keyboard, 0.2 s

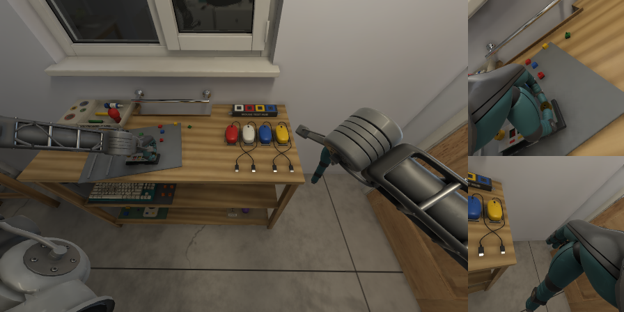R 244 390 267, 0 100 0, 65 0 76, 96, tips 15 -12 123, 21 106 124, 4 106 125, -13 107 122. L -344 597 459, 0 100 0, 6 0 -100, 5, tips 19 -32 107, 18 -59 109, 7 -45 63, -10 -43 55. Camera 625, 0 80 61, 100 0 0

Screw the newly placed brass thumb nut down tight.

L> d1 w1 e9 x5
